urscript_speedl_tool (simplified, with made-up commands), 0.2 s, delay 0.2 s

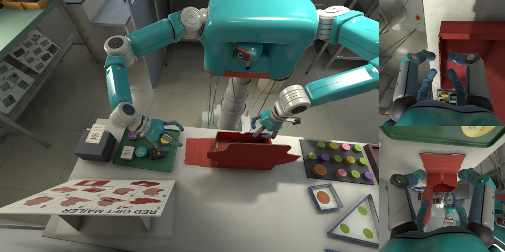R -80 624 325, 72 70 -6, 54 -49 69, 77, tips 0 -46 123, 45 0 123, 0 45 123, -45 0 123. L 258 644 365, -20 98 6, 64 17 -75, 35, tips 0 25 123, 25 0 123, 0 -24 123, -24 0 123. Base. Camera 732, -3 85 52, 100 4 0

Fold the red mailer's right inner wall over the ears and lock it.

right: speedl(in_tool([0.000, 0.000, 0.000, 0.00, 0.00, 0.00]), a=5)
right: rq_move(99)
right: set_thumb([0.000, 0.000, 0.000])
right: set_index([0.000, 0.000, 0.000])
right: set_middle([0.000, 0.000, 0.000])
right: set_ring([0.000, 0.000, 0.000])
left: speedl(in_tool([0.011, 0.007, 0.058, 0.00, 0.00, 0.00]), a=5)
left: rq_move(212)
left: set_thumb([0.000, -0.019, 0.000])
left: set_index([-0.017, 0.000, 0.000])
left: set_middle([0.000, 0.013, 0.000])
left: set_ring([0.013, 0.000, 0.000])
set_base([0.000, 0.000, 0.00])
